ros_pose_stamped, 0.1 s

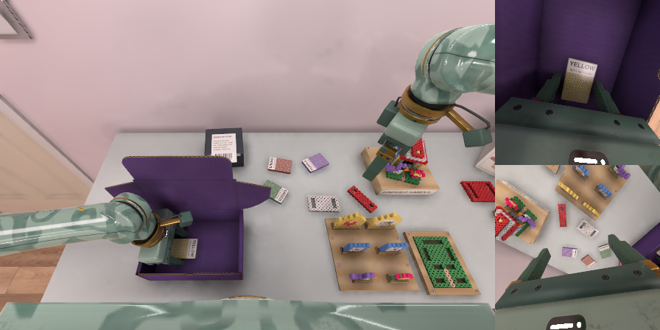R 399 -281 240, -1 -1 -100, -75 67 0, 110. L 274 172 17, 0 -26 -96, -100 1 0, 62. Base. Head 0 55. Camera 116 0 614, 57 0 -82, 0 -100 0
right_pose: {position: {x: 0.3991, y: -0.2814, z: 0.2402}, orientation: {x: 0.408, y: -0.913, z: 0.000, w: 0.006}}
right_gripper: {position: 0.1100}
left_pose: {position: {x: 0.2735, y: 0.1722, z: 0.0171}, orientation: {x: 0.699, y: -0.703, z: 0.095, w: 0.094}}
left_gripper: {position: 0.0620}
base: {forward: 0.0000, left: 0.0000, turn_left: 0.000}
head: {pan: 0.001, tilt: 0.961}

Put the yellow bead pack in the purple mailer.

right_pose: {position: {x: 0.3987, y: -0.2816, z: 0.2400}, orientation: {x: 0.407, y: -0.913, z: 0.001, w: 0.006}}
left_pose: {position: {x: 0.2731, y: 0.1727, z: 0.0149}, orientation: {x: 0.699, y: -0.703, z: 0.095, w: 0.093}}
left_gripper: {position: 0.0621}
base: {forward: 0.0000, left: 0.0002, turn_left: 0.000}
